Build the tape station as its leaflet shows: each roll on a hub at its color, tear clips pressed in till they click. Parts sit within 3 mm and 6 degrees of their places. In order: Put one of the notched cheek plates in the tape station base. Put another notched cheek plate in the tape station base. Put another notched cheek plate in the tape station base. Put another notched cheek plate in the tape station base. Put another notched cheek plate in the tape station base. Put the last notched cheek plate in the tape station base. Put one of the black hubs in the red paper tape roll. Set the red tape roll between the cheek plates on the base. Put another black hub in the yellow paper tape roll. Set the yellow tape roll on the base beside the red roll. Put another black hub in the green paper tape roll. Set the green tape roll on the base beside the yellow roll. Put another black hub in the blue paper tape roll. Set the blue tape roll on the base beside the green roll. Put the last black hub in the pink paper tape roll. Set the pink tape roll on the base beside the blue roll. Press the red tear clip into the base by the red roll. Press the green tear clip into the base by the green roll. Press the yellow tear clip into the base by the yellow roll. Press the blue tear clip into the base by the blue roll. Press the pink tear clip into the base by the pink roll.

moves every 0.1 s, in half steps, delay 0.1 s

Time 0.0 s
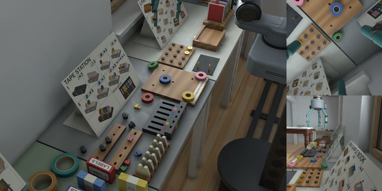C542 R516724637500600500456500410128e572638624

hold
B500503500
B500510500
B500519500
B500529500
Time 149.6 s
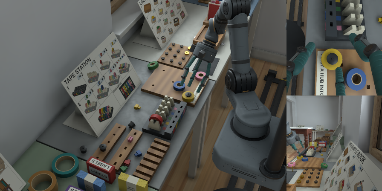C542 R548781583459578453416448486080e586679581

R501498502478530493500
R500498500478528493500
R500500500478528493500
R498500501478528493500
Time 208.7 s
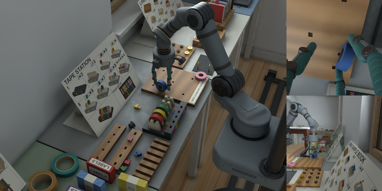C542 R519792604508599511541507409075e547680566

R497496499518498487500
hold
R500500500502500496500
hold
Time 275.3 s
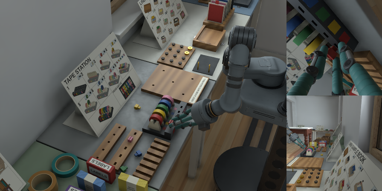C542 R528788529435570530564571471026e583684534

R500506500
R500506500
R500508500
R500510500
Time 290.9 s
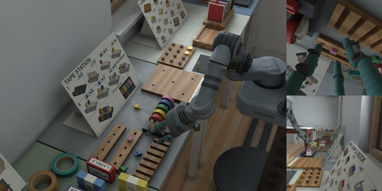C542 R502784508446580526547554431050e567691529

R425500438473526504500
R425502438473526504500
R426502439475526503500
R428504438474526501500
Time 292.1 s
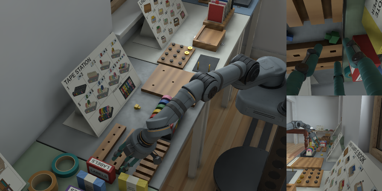C542 R473795483453587516514525404050e549721513

R501506497
R499514498
R500520500
R500520500
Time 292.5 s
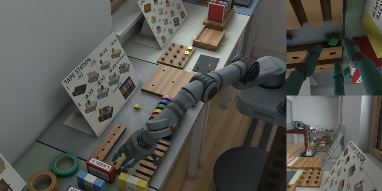C542 R472797483453587516514525404050e549722512

R502516499
R503512498
R504506499
hold
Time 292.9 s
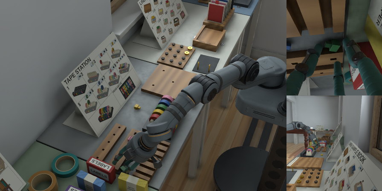C542 R473800483453587516514525404050e549723512

R500500500
hold
R500500500498500501462
hold
hold
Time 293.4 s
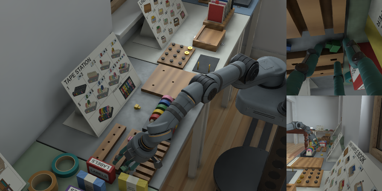C542 R473800483452586515514525404046e549723513

hold
hold
hold
hold
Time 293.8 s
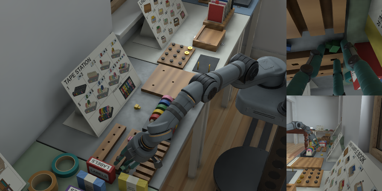C542 R473800483452586515514525404038e549723513

hold
hold
hold
R500476500
R500448500502502499500
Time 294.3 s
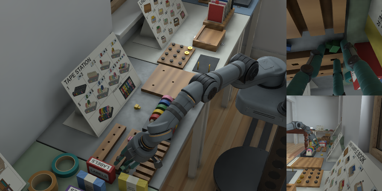C542 R473800483452587515514525404038e549722513

R503420505
R506408513502506499500
R520422540500516500500
R534448566500528500500
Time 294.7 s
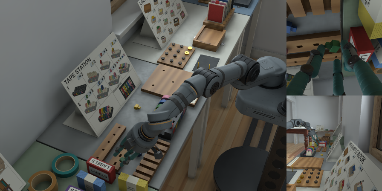C542 R475780486453587518509524403038e551711515

R544474584502536499500
R549492588502538499500
R551502587502538499500
R550502589501540497500
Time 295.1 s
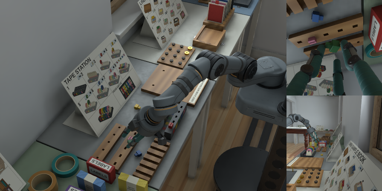C542 R484777502458586528486524404038e555699524

R550502589501540497500
R551502587501538497500
R552502588502540499500
R552502588502540499500
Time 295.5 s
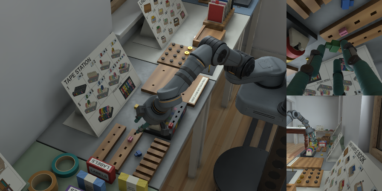C542 R496777524470587539456524413038e557691534

R549502588501538497500
R551502587501538497500
R552502588501540497500
R551502587502540499500
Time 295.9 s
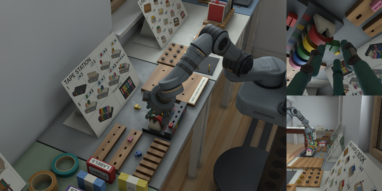C542 R505777540481587545436524427038e559686544

R551500587502540499500
R549500585502538499500
R549500585501538497500
R551500584499538498500
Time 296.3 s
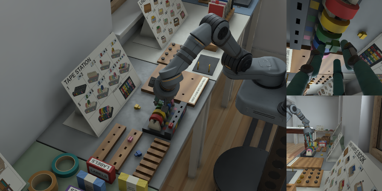C542 R516777559495587549418524448038e560681555

R551500584500538500500
R550502582502538499500
R548504583501538497500
R547514582501536497500
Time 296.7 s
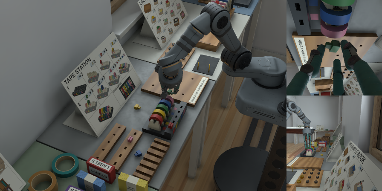C542 R527777578509587548406524474038e562678567

R541540569500530500500
R531566552500524500500
R518568526500514500500
R506554508
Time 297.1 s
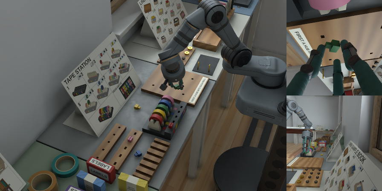C542 R535788592521587545403525495038e556681573

R501528502
hold
hold
hold
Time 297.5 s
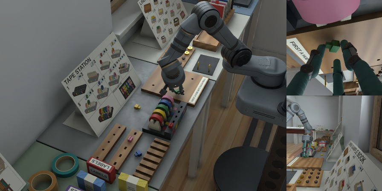C542 R536793592520587545403525496038e555683573

R501506497502500499500
R501510497503500498500
R499512498
R498510501
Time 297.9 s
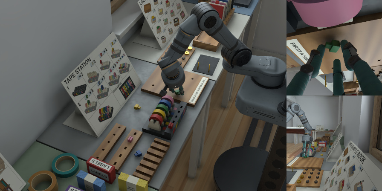C542 R536795592521586546403526496038e553684572

hold
hold
R501498502500500500510
R501498502500500500507
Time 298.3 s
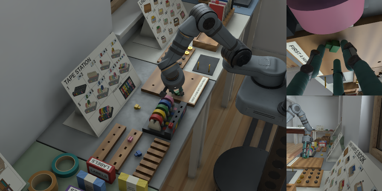C542 R536796592521586546403526496038e553684572

hold
R500498500
R500486500
R500472500
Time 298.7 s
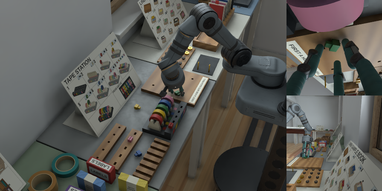C542 R536795593521586546403526496045e554684572

R500468500
R500472500
R500484500
hold
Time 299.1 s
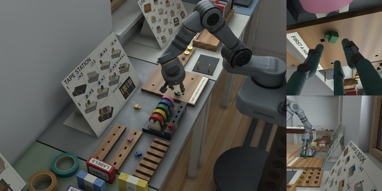C542 R536788593521587546403525496045e557681573

hold
B500499500
B500491500
B500476500
B500461501
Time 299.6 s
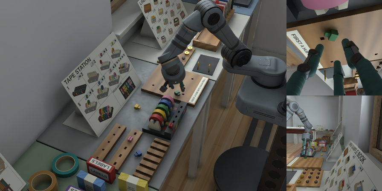C542 R537788594521586546403526496045e559681577

B500452501
B501452501
B501458501
B500471501
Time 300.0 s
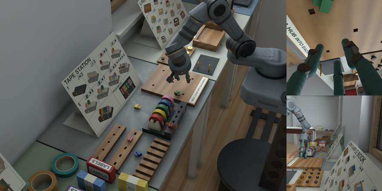C542 R546788613521586546403525496045e568681596

B500487500
hold
hold
hold
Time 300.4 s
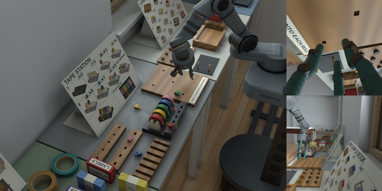C542 R548788618521586546403526496045e569681598

hold
hold
hold
R497496495493502497491
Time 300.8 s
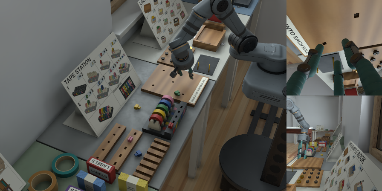C542 R548788617521586546403526496045e569681598

R496494491485504496500
R493496486477506494500
R489500481470506492500
R488502476466506490500
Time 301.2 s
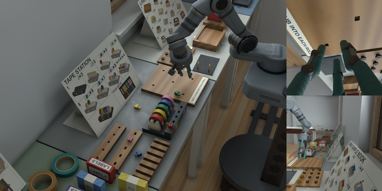C542 R547787615525591533404528495036e569680604

R487502478466508490500
R487500478464508491500
R488502476464508491500
R488502476465508492500
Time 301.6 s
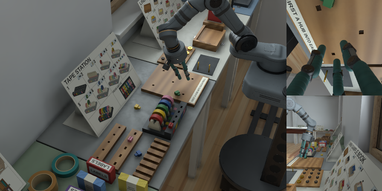C542 R544788610534594507406534492036e565683612

R487500478465508492500
R488498479464508491500
R487500478464508491500
R487500478466508490500
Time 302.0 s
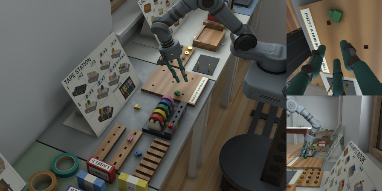C542 R541787604540590481408538487036e559689620

R488498476466508490500
R488498476464510491500
R487498478465510492500
R487498478465508492500
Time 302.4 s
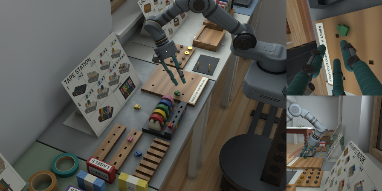C542 R538787599544578456411541483036e553697628

R487498478464508491500
R485498479467508491500
R486500480468508493500
R491512484477506494500
